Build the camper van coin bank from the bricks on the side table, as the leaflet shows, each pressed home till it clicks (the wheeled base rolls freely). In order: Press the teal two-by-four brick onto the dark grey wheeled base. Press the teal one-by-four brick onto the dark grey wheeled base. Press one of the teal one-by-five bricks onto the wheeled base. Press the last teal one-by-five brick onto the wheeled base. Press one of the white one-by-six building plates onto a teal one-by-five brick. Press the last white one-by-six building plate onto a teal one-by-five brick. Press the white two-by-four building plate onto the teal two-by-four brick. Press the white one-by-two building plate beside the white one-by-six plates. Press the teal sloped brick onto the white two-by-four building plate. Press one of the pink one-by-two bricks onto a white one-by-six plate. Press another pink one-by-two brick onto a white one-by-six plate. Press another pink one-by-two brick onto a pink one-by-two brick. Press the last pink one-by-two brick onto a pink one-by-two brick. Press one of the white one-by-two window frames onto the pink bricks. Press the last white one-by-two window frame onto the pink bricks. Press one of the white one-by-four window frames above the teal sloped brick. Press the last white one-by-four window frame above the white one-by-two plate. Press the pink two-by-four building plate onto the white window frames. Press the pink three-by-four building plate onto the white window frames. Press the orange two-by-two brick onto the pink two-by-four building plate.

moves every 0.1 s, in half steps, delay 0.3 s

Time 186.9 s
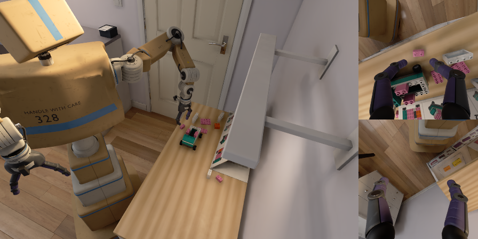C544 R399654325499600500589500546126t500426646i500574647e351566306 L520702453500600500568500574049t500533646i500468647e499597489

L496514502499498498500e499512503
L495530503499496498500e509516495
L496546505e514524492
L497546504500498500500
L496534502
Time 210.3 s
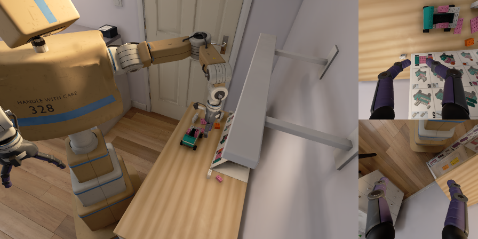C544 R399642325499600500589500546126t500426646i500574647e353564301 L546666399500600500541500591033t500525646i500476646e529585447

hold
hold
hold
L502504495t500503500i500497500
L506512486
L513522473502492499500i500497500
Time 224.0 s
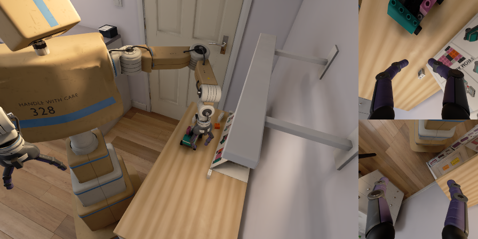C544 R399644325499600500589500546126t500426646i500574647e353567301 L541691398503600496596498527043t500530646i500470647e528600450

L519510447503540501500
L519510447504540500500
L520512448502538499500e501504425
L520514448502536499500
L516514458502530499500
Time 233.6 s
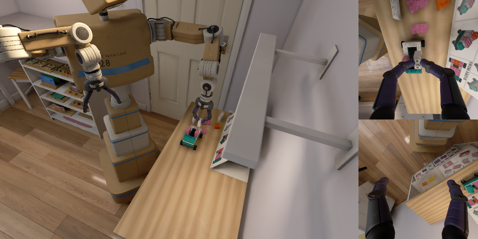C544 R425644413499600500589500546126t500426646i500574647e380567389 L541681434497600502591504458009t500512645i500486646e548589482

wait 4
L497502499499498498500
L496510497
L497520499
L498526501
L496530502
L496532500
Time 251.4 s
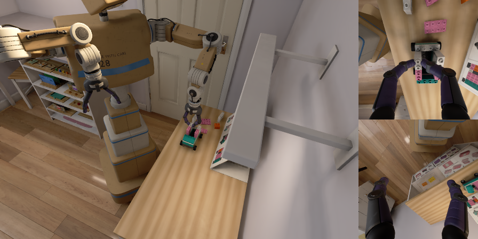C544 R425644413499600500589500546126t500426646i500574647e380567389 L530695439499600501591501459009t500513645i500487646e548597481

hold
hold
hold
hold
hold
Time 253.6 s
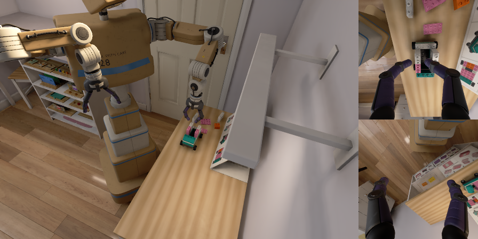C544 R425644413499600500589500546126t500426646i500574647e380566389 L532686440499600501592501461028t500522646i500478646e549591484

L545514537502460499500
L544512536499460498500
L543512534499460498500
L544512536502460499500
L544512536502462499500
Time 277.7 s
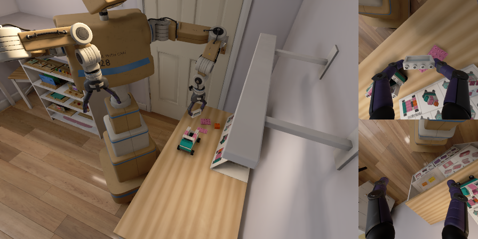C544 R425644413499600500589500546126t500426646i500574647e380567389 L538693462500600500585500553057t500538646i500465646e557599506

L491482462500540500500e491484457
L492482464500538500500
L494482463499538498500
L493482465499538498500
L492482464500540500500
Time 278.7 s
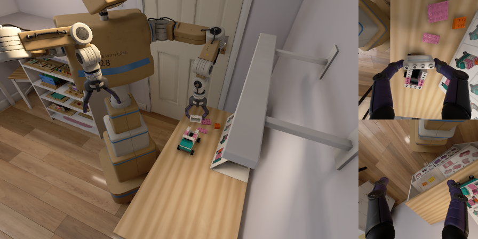C544 R425644413499600500589500546126t500426646i500574647e380566389 L535685442500600500598500482057t500538646i500465646e552593489

L494500476499516498500
L496502488499508498500
hold
hold
hold
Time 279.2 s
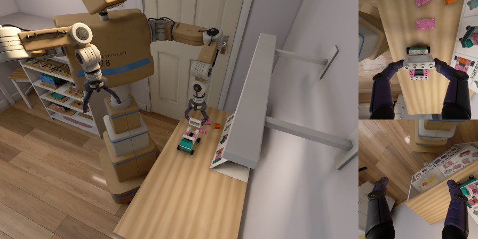C544 R425644413499600500589500546126t500426646i500574647e380566389 L534684434500600500591500459057t500538646i500465646e548592481

hold
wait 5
L495502503501500502500
L495510503
L496520502
L496526502
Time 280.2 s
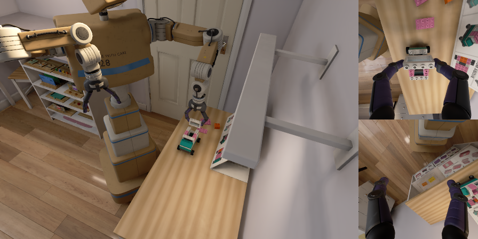C544 R425644413499600500589500546126t500426646i500574647e380566389 L534684434500600499591499458057t500538646i500465646e548592481

L496532502
L497532499
L497526499
L496518500
L496512500
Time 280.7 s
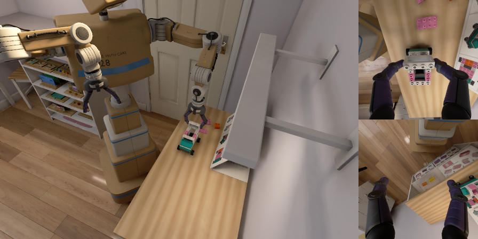C544 R425644413499600500589500546126t500426646i500574647e380566389 L534691434499600500591501458057t500538646i500465646e547596480

L497508499
L498506501
L497504504
L497502504
L497500504
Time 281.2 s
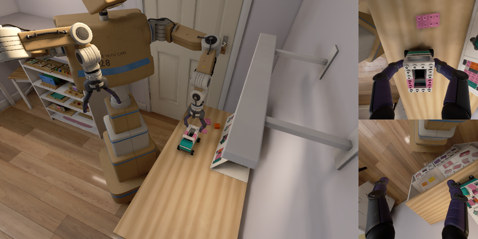C544 R425644413499600500589500546126t500426646i500574647e380566389 L534696433499600500591500458057t500538646i500465646e546599478

hold
hold
hold
hold
Lt500487498i500520496
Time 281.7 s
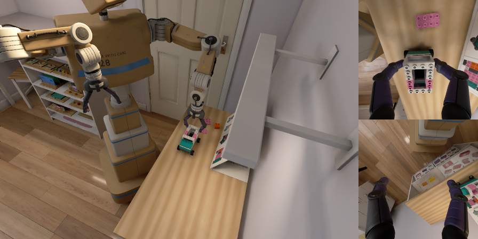C544 R425644413499600500589500546126t500426646i500574647e380567389 L534697433500600500591500459057t500538645i500465646e546600478

Lt500499500i500501500
Lt500502500i500498500
Lt500504500i500496500
Lt500508500i500491500
L498496501t500508500i500491500
Lt500504500i500494500
Lt500500501
L496492502t500498500
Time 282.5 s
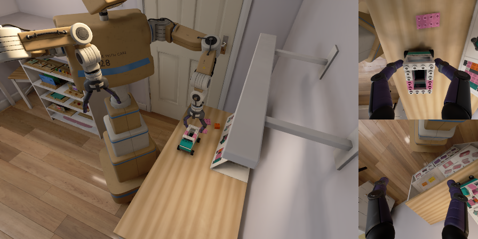C544 R425644413499600500589500546126t500426646i500574647e380567389 L534697433500600500591500458070t500545646i500458646e546600478

L496484502
L498472501e499480498
L498458501
L498454501
L496464502
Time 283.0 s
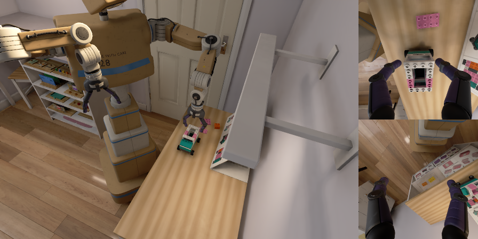C544 R425644413499600500589500546126t500426646i500574647e380566389 L533695433499600500591500458075t500546646i500455646e546599479

L496478502
hold
hold
L498496501
hold
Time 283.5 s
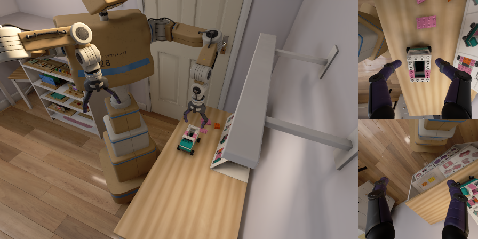C544 R425644413499600500589500546126t500426646i500574647e380567389 L534687433500600500591500458075t500546646i500455646e547593480

L494498501t500488500i500512500
L486500503t500492500
L474500502t500496500i500504500
L463502504t500495500i500505500
L462504505502498499500t500489499i500515498
L471502504t500496500i500504500
L480506501500500500500t500491499i500513498
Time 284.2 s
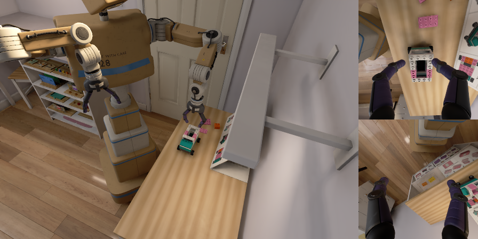C544 R425644413499600500589500546126t500426646i500574647e380567389 L531687434500600500591500459058t500538646i500464646e547594479

L489514501t500503501i500495501
L496518502
L499514503
L499512503
L499516503t500504501
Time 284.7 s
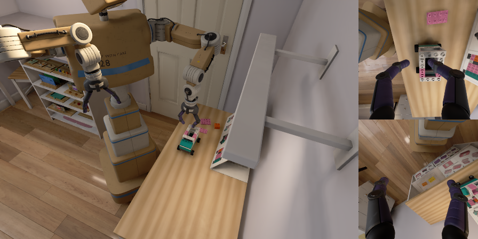C544 R425644413499600500589500546126t500426646i500574647e380567389 L525690434500600500591500459038t500529645i500474645e545596477

L499514503t500504501
Lt500506501
L501508506t500507502
L501504506
L501500506t500507502
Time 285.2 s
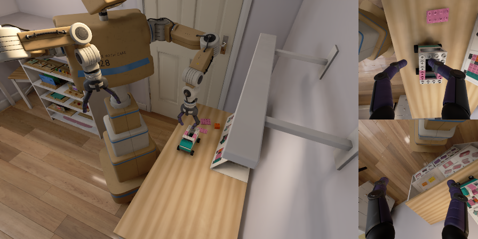C544 R425644413500600500589500546126t500426646i500574647e380567389 L525692433501600500591499459046t500530645i500467647e545597476

L500498504t500508502
L502496504
L501494502
L499492503t500504501
L499490503t500501501
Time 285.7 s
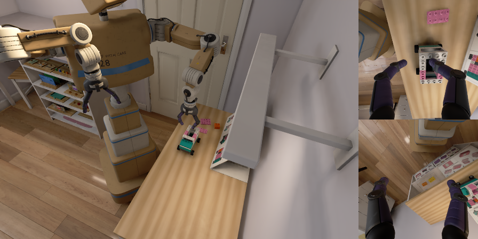C544 R425644413499600500589500546126t500426646i500574647e380567389 L525692434501600500591499459049t500533646i500467647e545597476

L499484503t500497500
L496478502t500495499
L496480502
L496488502
L498494501
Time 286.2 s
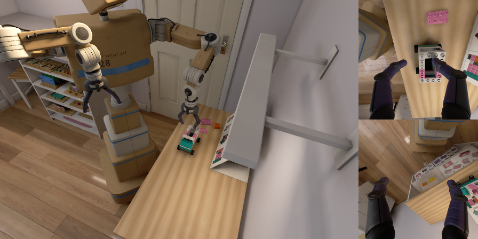C544 R425644413499600500589500546126t500426646i500574647e380567389 L525690434500600500591500459054t500538647i500467647e545596477

L498496501
hold
Lt500501501i500498501
Lt500511503i500488503
Lt500525503i500473503
Lt500536499i500466500
Lt500530497i500470497
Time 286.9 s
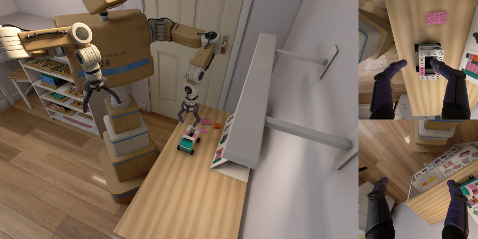C544 R425644413499600500589500546126t500426646i500574647e380567389 L525687434500600500591500459051t500534646i500467647e546594477

Lt500517497
Lt500506498i500491498
hold
hold
L499488503t500488500i500512500
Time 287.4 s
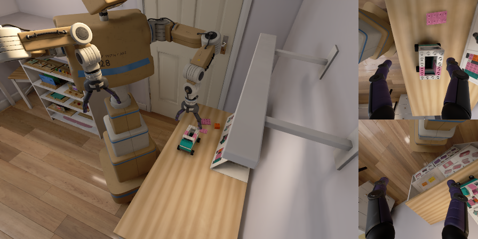C544 R425644413499600500589500546126t500426646i500574647e380567389 L525687434500600500591500459126t500573647i500429648e546594477

L502478504500502500500t500487500
L509478509500508500500t500488500
L516488514500514500500t500493499i500509499
L523496517500524500500t500495500i500511500
L524502519500532500500t500495500i500511500e511492517
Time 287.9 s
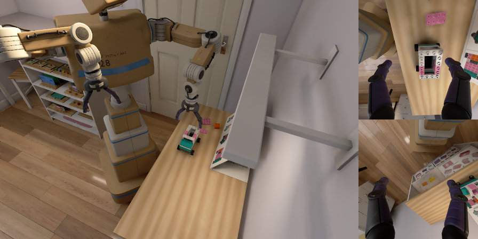C544 R425644413499600500589500546126t500426646i500574647e380567389 L526685434500600500591500458113t500565647i500435648e546593478

L525506521500538500500t500494500i500511500
L524506519499538498500t500493500i500511497
L524506519499538498500t500493500i500511494
L525504518500540500500t500493500i500512488
L525506518500540500500t500492498i500513486
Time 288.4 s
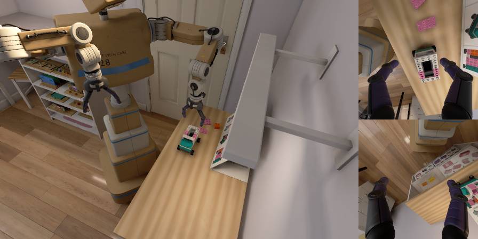C544 R425644413499600500589500546126t500426646i500574647e380566389 L532685438500600500578501438089t500555646i500449647e549591483

L523506517500538500500t500492495i500511490
L524508519499538498500t500492492i500510495
L523508517499538498500t500491489i500509498
L521510518500540500500t500489488i500506499
L520514517500540500500t500491492i500506500
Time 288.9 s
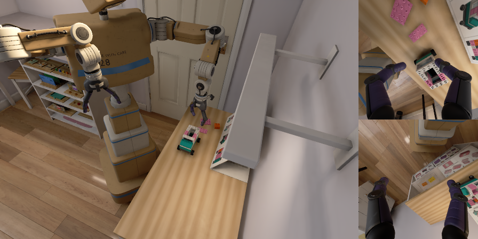C544 R425644413499600500589500546126t500426646i500574647e380566389 L539688443500600500552500414057t500543644i500469632e551592488

L519516515500538500500t500493496i500505500
L516518514499538498500t500495499
L514520513499540498500t500495500
L511524512500540500500t500494500
L509526509500538500500t500496499i500503499
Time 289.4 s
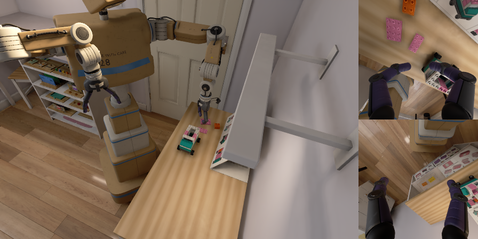C544 R425644413499600500589500546126t500426646i500574647e380566388 L545692447500600500518500402034t500529630i500479631e553593492

L506526506499538498500t500493497i500509495
L502528504499536498500t500500499i500502499
L499528503500530500500t500496499i500507497
L499524503500520500500t500499502i500495503
L499520503498512501500
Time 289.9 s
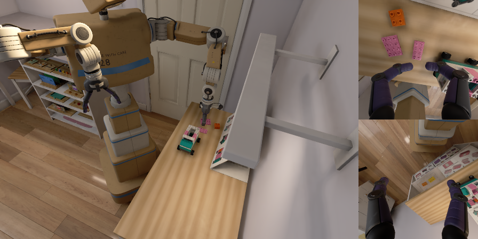C544 R425644413499600500589500546126t500426646i500574647e380566388 L549699449500600500482500402021t500521629i500484630e553596492

L498510501497506499500t500500501
hold
hold
L496496502500500500500
hold
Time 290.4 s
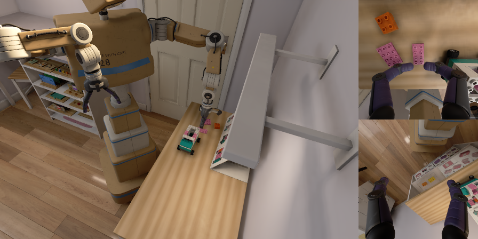C544 R425644413499600500589500546126t500426646i500574647e380566388 L549706450500600500465500406020t500519630i500482630e552599491

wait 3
L498504501e499516498
L498514501e498526496
L498530501e494530489
L497542499e491536482
L498542501502500499500e488534482
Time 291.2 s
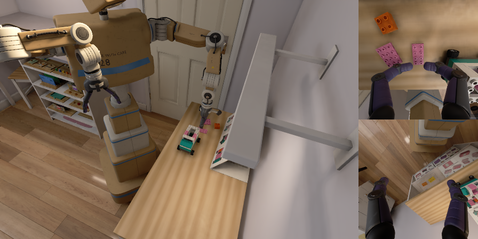C544 R425644413499600500589500546126t500426646i500574647e380566389 L549706450500600500465500406021t500519630i500482631e553600491

L498536501
L498522501
L496512502
hold
hold
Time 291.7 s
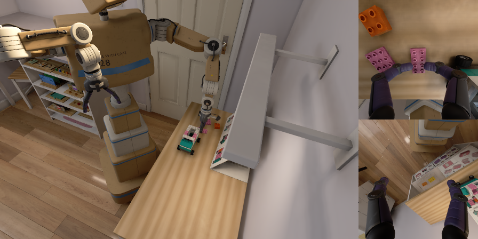C544 R425644413499600500589500546126t500426646i500574647e380566389 L549717449500600501465501406021t500519630i500482631e551608488

hold
Lt500494501i500504501
hold
Li500504501
Lt500500499i500502499
Lt500498498i500506497
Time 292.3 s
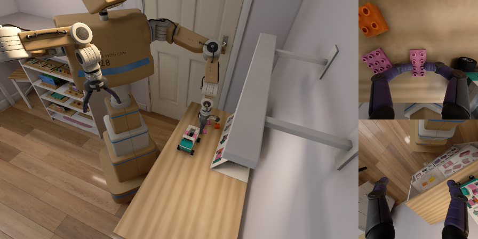C544 R425644413499600500589500546126t500426646i500574647e380566389 L549718449500600501465501406019t500518629i500482630e550609488

hold
hold
hold
L499498503
L499494503
L499486503
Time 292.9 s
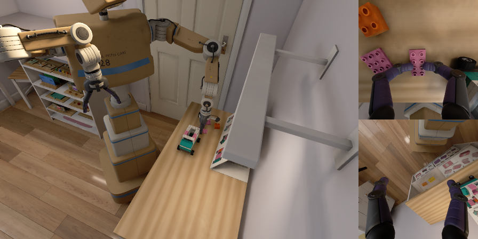C544 R425644413499600500589500546126t500426646i500574647e380567389 L549718449500600500465500406017t500517630i500483630e550609488

L498478501
L496478502
L496488502
hold
hold
L498486501
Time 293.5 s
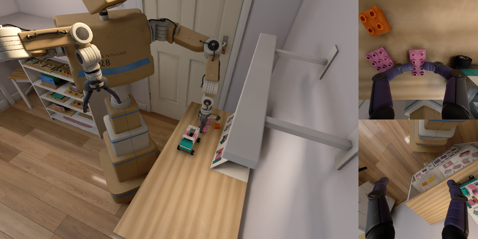C544 R425644413499600500589500546126t500426646i500574647e380566389 L549715450500600500465500406017t500517630i500483630e551607489

L496470502
L496444500
L496422500500502500500
L493408495
L488406490500502500500
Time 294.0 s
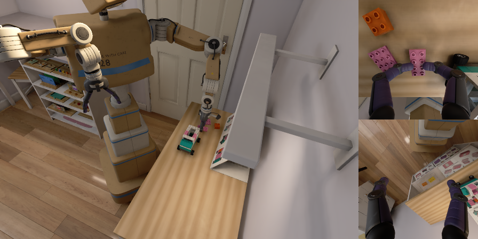C544 R425644413499600500589500546126t500426646i500574647e380566389 L549712450500600500465500406017t500517630i500483630e552605490

L481418481500504500500
L473440474501506502500
L464468462
L459492456500504500500t500497498i500504498
L450506449500504500500t500498499i500503499
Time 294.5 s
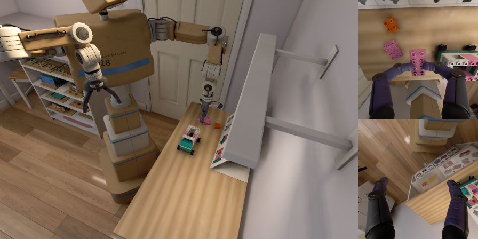C544 R425644413499600500589500546126t500426646i500574647e380566389 L547691447500600499463499407017t500517630i500483630e554594494

L449512446500504500500
L457512457
L472506472497502499500
L485500490
hold
